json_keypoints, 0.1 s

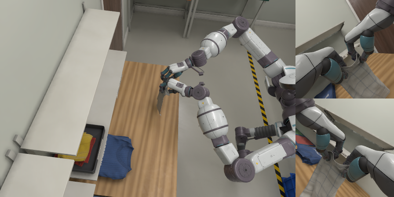R 905 -74 1097, 46 17 -87, 81 32 49, 0, tips 22 49 152, 30 68 155, 6 69 154. L 905 13 1097, 45 -18 -87, -82 31 -49, 0, tips 21 -51 151, 30 -69 154, 6 -68 153. Base. Camera 999 883 2194, 1 -59 -81, -99 -10 7
{"right": {"points": [850.0, -94.9, 1201.2, 896.8, -77.2, 1091.7, 913.0, -70.7, 1101.5], "thumb": [21.7, 49.1, 152.3], "index": [29.7, 67.6, 154.5], "middle": [5.6, 68.5, 153.9]}, "left": {"points": [850.2, 33.9, 1201.7, 896.4, 16.0, 1091.9, 912.8, 9.8, 1101.7], "thumb": [21.5, -50.8, 151.1], "index": [30.4, -69.2, 153.6], "middle": [5.8, -68.3, 152.7]}, "base": [0.0, 0.0, 0.000]}

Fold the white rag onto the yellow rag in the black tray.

{"right": {"points": [863.2, -95.5, 1221.6, 910.8, -77.2, 1112.5, 927.0, -70.8, 1122.5], "thumb": [22.8, 58.5, 149.4], "index": [29.7, 58.6, 151.5], "middle": [5.7, 67.2, 153.4]}, "left": {"points": [863.0, 35.3, 1221.9, 910.0, 17.3, 1112.5, 926.3, 11.2, 1122.3], "thumb": [22.5, -55.8, 149.4], "index": [29.9, -64.7, 152.2], "middle": [5.8, -68.6, 153.3]}, "base": [0.0, -0.1, 0.000]}
